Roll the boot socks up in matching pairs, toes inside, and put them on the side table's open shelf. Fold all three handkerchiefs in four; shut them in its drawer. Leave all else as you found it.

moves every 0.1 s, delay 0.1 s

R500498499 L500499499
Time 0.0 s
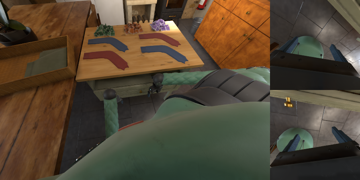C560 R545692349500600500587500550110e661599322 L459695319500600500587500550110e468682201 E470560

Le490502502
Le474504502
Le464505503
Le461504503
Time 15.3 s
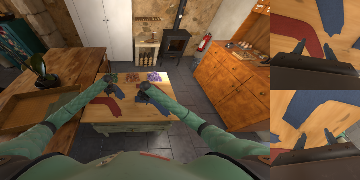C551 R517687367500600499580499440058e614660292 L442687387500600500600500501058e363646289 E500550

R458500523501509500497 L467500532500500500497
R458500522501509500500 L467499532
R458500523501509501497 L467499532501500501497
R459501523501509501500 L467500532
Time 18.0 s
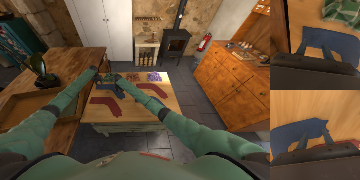C551 R464699398500600500558500419049e559657315 L400699431500600500600500500049e367634308 E500550

R501501500 L501500500
R501502501 L501502500
R500503501 L500502501
R500503502 L500503501
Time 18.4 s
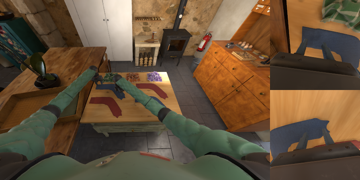C551 R464700399501600500558500419049e558657315 L400700431500600500600500500049e368635308 E500550

R500503502 L501502501
R501503501 L501503500
R501503500 L500503500
R501503500 L500503500
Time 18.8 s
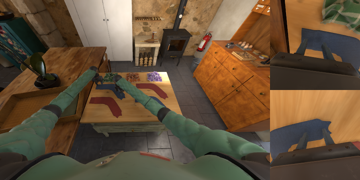C551 R463703400500600500558500419049e557657315 L400703432500600500600500500049e369635308 E500550

R500504500 L501503500
R500504500 L501503499
R501504499 L501503499
R501504499 L501503499
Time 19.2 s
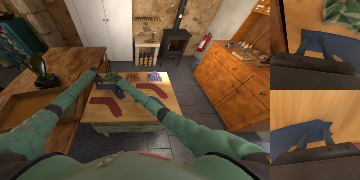C551 R463705400500600500558500419049e557657314 L400705432500600500600500500049e370636309 E500550

R501504499 L501503499
R501504499 L501504499
R501504499 L501504499
R501504499 L501503499
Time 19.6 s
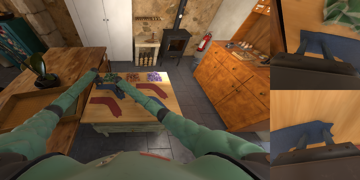C551 R463707400500600500558500419049e557657314 L400707432500600500600500500049e371636309 E500550

R501498499 L501498499
hold
hold
hold
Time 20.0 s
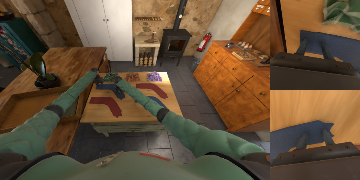C551 R463707400500600500558500419049e556657314 L400707432500600500600500500049e371636309 E500550

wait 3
R501500499
R501500499500501500491 L500500499500500500491
R501500499
R500501499 L501500499
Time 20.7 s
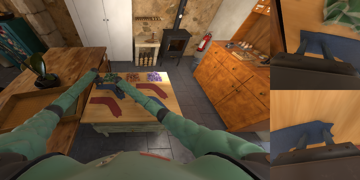C551 R463707400501600500558500418043e556657314 L400707432500600500600500500048e371636309 E500550

R500501499500500500503 L501501499
R501501499500500500494 L501501499500500500494
hold
R501501499500500500490
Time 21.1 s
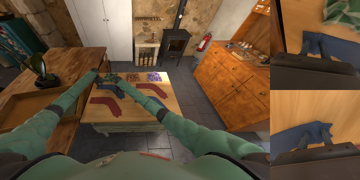C551 R463707401501600500557500418035e556657314 L400707433500600500600500500034e371636310 E500550

hold
R501502499500500500493 L501501499500500500492
hold
R501501499500500500493 L500501499500500500493
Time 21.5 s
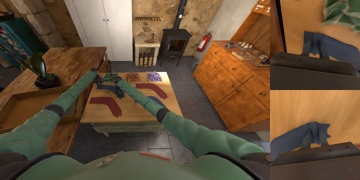C551 R463707401501600500557500418027e556657315 L400707433500600500600500500027e371636310 E500550

hold
R501501499500500500492 L500500499500500501492
hold
R501501498500500500495 L501501498500500500495
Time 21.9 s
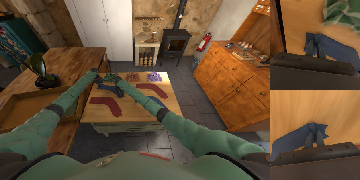C551 R463707401500600500557500418012e556657315 L399707433500600500600500500013e371636310 E500550

hold
R501501498500499500495
hold
hold
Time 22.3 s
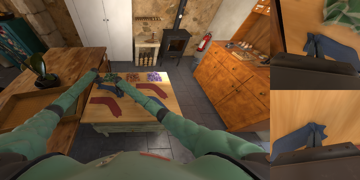C551 R463707401500600501558500418003e556657314 L400707433500600500600500500006e371636310 E500550

hold
hold
hold
hold
hold
R501502499
hold
R501501499
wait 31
L500502499
L500501499
hold
hold
hold
hold
hold
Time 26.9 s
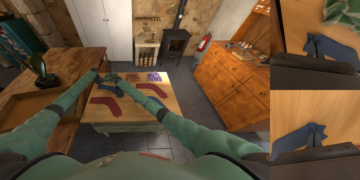C551 R463707401500600500558500419003e556657315 L400707433500600500600500500006e371636310 E500550

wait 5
R501498500 L502497498
R500493501 L503492498
R498484503 L507483499501500500495
R498474504 L511475498
R503470502 L516470495
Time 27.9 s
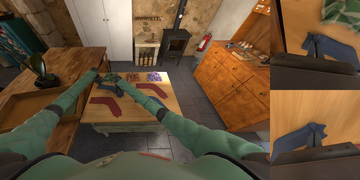C551 R463705401501600500558500419003e556657315 L401704432500600500600500500003e371636309 E500550

R509470499 L521470492
R514472497 L525471491
R519474494e512496505 L528474490
R525480491499501500500e518499502 L531479489
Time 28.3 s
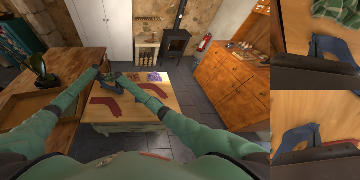C551 R466691401500600501558500419003e561655317 L411691429500600501600500500003e369635308 E500550

R527484490 L532485487
R531489489 L534489487
R532492487 L535492488499501500500
R535497486 L537496488
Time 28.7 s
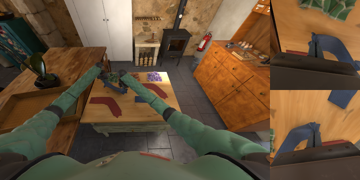C551 R478685397500600500557500418003e572658313 L424685424500600501600500500003e372638309 E500550

R537498486500501500500 L538498488
R538499487e529503490 L538499488
R537500486e529502490 L538499487500501500500
R537499487e527502489 L538499488
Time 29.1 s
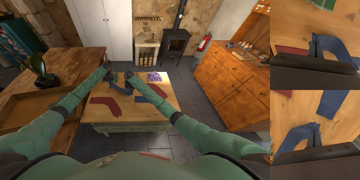C551 R494685392500600501557500418003e585661307 L440685419500600500600500500003e378642310 E500550

R536500486499501500500e526502488 L538500488500501500500
R537500487 L537499488
R536500487500501500500 L537499488e519505508
R537499486 L538499488500501500500
